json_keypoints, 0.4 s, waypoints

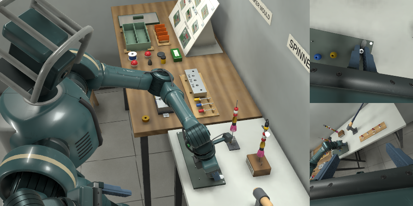R 276 -361 384, 68 35 -65, 9 -91 -40, 110. L 514 64 25, 34 6 -94, 19 -98 0, 10. Base. Camera 366 -790 1044, -4 77 -64, 100 3 -3
{"right": {"points": [194.9, -403.3, 461.0, 270.6, -302.1, 409.5, 282.2, -420.7, 357.5]}, "left": {"points": [473.9, 56.5, 138.1, 517.2, 49.7, 25.4, 511.6, 78.7, 25.4]}, "base": [0.0, 0.0, 0.000]}

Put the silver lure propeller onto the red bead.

{"right": {"points": [194.9, -403.4, 461.0, 270.7, -302.2, 409.5, 282.3, -420.8, 357.5]}, "left": {"points": [473.8, 56.7, 142.1, 516.3, 54.2, 29.4, 512.4, 74.3, 29.3]}, "base": [-0.2, -0.1, 0.000]}
